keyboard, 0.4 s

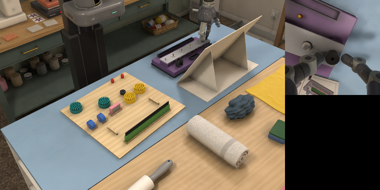R 311 865 1541, 0 100 0, 50 0 87, 33, tips 0 -29 176, 30 125 157, 0 27 178, -30 124 157. Base. Camera 1808, -3 64 77, 100 4 0

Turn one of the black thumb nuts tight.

> q43
